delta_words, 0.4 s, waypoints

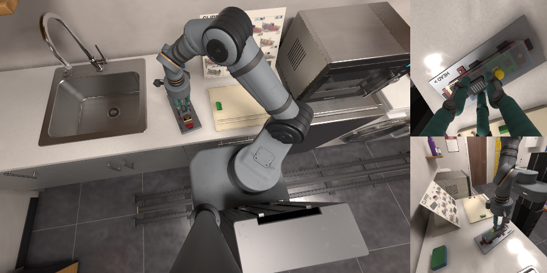R -109 696 425, 0 100 0, -51 0 86, 31. Base. Camera 766, 0 93 36, 100 0 0

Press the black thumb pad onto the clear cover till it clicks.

R ccw 1 open 10 B500499500
